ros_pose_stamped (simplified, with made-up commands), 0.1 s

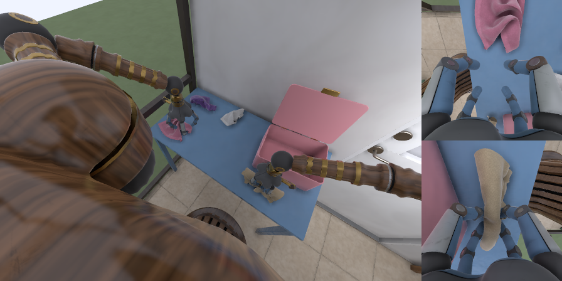R 449 -45 860, 0 0 -100, -71 71 0, 28, tips 0 -27 178, 24 2 177, 2 20 177, -28 -2 177. L 450 489 969, 0 0 -100, 70 71 0, 80, tips 0 50 179, 49 0 179, 0 -50 178, -50 0 179. Base. Head 35 58. Camera 93 43 1684, 43 30 -85, 57 -82 0
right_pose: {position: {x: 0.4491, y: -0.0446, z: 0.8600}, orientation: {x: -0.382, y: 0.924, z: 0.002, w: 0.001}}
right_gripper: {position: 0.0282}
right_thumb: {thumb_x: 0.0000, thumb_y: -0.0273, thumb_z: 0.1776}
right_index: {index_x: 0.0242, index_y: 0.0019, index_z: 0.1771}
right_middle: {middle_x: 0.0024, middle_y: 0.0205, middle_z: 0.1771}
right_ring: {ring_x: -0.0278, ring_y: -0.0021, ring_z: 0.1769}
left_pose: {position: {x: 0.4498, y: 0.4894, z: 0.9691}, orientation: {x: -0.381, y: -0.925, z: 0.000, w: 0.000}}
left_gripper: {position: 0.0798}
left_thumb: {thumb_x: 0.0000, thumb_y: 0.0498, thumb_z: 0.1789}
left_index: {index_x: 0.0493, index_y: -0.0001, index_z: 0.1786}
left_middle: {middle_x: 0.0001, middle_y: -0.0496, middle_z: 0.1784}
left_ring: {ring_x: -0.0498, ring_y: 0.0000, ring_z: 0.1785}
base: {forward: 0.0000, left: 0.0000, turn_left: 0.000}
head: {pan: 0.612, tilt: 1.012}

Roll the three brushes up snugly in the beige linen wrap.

right_pose: {position: {x: 0.4518, y: -0.0656, z: 0.8552}, orientation: {x: -0.382, y: 0.924, z: 0.001, w: 0.000}}
right_gripper: {position: 0.0132}
right_thumb: {thumb_x: 0.0000, thumb_y: -0.0231, thumb_z: 0.1759}
right_index: {index_x: 0.0184, index_y: -0.0002, index_z: 0.1746}
right_middle: {middle_x: 0.0003, middle_y: 0.0127, middle_z: 0.1738}
right_ring: {ring_x: -0.0225, ring_y: 0.0003, ring_z: 0.1745}
left_pose: {position: {x: 0.4499, y: 0.4895, z: 0.9691}, orientation: {x: -0.381, y: -0.925, z: 0.000, w: 0.000}}
left_gripper: {position: 0.0799}
left_thumb: {thumb_x: 0.0000, thumb_y: 0.0496, thumb_z: 0.1789}
left_index: {index_x: 0.0494, index_y: -0.0001, index_z: 0.1785}
left_middle: {middle_x: 0.0001, middle_y: -0.0494, middle_z: 0.1784}
left_ring: {ring_x: -0.0496, ring_y: 0.0000, ring_z: 0.1784}
base: {forward: 0.0001, left: 0.0000, turn_left: 0.000}
head: {pan: 0.611, tilt: 1.012}
